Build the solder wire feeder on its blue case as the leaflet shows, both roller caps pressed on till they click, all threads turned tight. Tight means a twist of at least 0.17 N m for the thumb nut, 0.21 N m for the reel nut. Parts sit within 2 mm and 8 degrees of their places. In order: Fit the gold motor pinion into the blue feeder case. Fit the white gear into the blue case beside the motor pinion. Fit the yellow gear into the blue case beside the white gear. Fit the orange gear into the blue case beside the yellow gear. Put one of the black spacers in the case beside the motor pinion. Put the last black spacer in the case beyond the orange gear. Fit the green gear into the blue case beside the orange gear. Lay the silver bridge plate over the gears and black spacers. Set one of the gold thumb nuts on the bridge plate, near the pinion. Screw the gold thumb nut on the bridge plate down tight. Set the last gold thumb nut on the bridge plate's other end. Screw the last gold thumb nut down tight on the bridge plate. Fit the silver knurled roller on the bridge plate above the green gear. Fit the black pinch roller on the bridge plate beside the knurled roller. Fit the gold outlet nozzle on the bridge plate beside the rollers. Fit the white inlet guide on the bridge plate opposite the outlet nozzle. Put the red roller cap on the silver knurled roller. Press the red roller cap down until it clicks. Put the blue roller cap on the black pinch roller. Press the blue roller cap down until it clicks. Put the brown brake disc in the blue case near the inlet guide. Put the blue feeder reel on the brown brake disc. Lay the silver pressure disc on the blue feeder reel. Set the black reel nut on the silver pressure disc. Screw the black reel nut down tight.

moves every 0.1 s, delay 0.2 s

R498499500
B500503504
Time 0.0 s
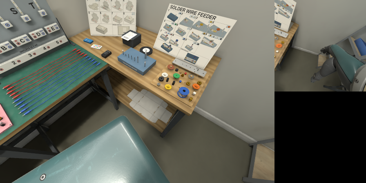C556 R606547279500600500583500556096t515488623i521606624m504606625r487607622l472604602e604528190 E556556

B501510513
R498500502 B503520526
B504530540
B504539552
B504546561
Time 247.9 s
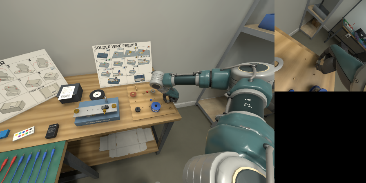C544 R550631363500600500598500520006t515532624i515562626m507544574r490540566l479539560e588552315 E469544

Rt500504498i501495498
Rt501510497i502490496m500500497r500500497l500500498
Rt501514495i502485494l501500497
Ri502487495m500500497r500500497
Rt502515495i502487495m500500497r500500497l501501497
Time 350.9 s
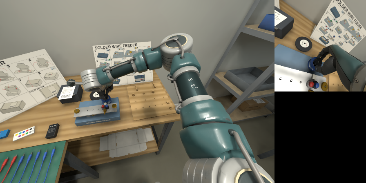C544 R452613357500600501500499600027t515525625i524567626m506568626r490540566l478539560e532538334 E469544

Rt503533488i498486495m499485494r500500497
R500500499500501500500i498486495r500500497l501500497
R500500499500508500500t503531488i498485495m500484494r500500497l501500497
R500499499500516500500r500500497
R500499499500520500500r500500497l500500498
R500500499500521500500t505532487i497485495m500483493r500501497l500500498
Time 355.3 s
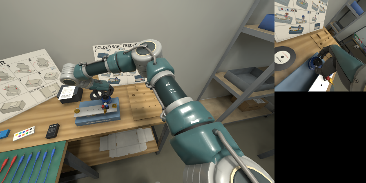C544 R452613357500600501585500553044t514517624i525576625m507578625r490542558l478541553e509542332 E469544

Rt500494500r500500502l500500503
Ri500501500l501500502
Rr500500502l501500502
Rr500500502
Rr500500502l500500501
R500498499r500500502l500499501
R500491498
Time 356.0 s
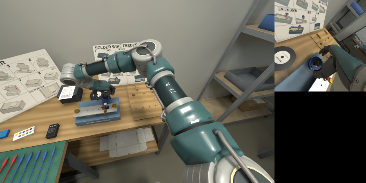C544 R452613357500600501585500553070t515504624i524589625m506590625r490541564l479540559e509542332 E469544

R500482498r500500501e500485497
R502473496501499500500e502474495
R505466492500497500500e506466493
R511465485500492500500e516464493
R516468480500487500500e525469495
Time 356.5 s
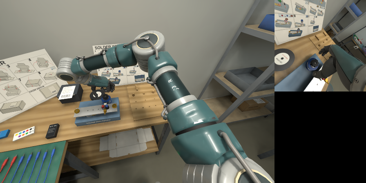C544 R453604356500600501584499554070t515504624i524589625m506590625r490541566l478539560e510536330 E469544

R517471478499485500500
R516474480499485500500
R513478482500488499500
R511482485500491499500
R507488489500493499500
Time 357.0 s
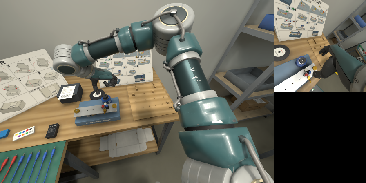C544 R461588347499600501569500572070t515504624i524589625m506590625r490541566l478539560e522520328 E469544

R505492493499496500500
R502496496499498500500
hold
hold
hold
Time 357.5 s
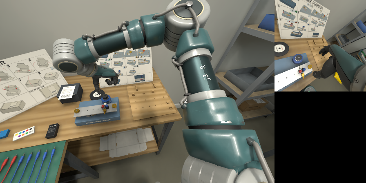C544 R464583343500600500562500578070t515504624i524589625m506590625r490541566l478539560e529517327 E469544

hold
hold
R499500498
hold
hold
R500499498
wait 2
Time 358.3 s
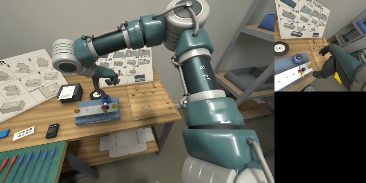C544 R464583343500600500562500578070t515504624i524589625m506590625r490541566l478539560e528517327 E469544

hold
hold
hold
hold
hold
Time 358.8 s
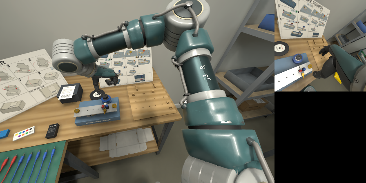C544 R464583343500600500562500578070t515504624i524589625m506590625r490541566l478539560e529517327 E469544

done
